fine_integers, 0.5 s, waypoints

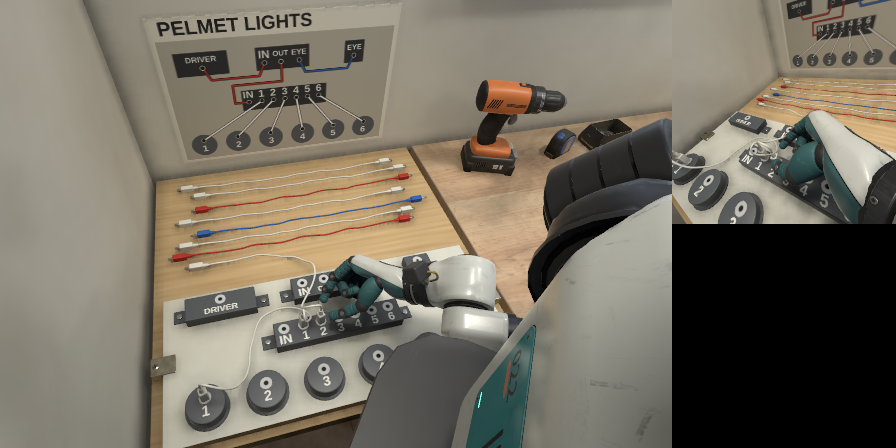R 259 -229 79, 50 55 -67, 76 -65 4, 9, tips 15 30 124, 15 64 126, 6 43 72, -10 40 64, -22 41 57. Base. Camera 131 105 677, 24 -62 -74, -91 -40 4
25895,-22923,7934,-23700,-11238,-10765,874,1543,2973,12412,1524,6390,12569,649,4304,7189,-992,4000,6444,-2173,4054,5680,0,0,0

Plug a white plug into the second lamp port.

34171,-23090,13009,-24463,-13330,-11381,896,1529,3027,12414,1539,6339,12560,645,4394,7439,-992,4010,6590,-2095,3889,5958,-1,-9,6
